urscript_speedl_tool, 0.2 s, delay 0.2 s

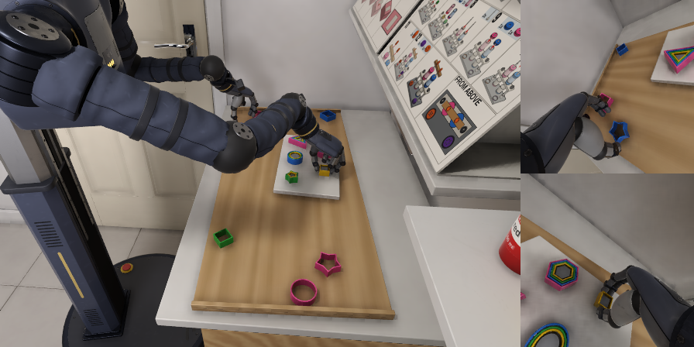R 186 615 812, 1 100 1, 99 -1 -11, 24, tips 16 26 124, 23 65 125, 7 64 126, -10 42 56, -22 42 51. L -56 596 1076, 0 100 0, -71 0 -70, 59, tips 15 -10 125, 24 -83 125, 6 -83 126, -10 -40 66, -21 -39 60. Base. Camera 660, 0 62 79, 100 0 0

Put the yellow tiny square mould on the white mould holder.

speedl(in_tool([0.000, 0.000, 0.000, 0.00, 0.00, 0.00]), a=5) # right
rq_move(230) # right
set_thumb([0.001, -0.035, 0.012]) # right
set_index([0.004, 0.013, 0.002]) # right
set_middle([-0.003, 0.014, 0.007]) # right
set_ring([0.000, 0.000, 0.000]) # right
set_little([0.000, 0.000, 0.000]) # right
speedl(in_tool([-0.001, 0.000, 0.045, 0.00, 0.00, 0.00]), a=5) # left
rq_move(117) # left
set_thumb([0.000, -0.025, 0.000]) # left
set_index([0.000, 0.026, 0.000]) # left
set_middle([0.000, 0.026, 0.000]) # left
set_ring([0.000, 0.000, 0.000]) # left
set_little([0.000, 0.000, 0.000]) # left
set_base([0.000, 0.000, 0.00])
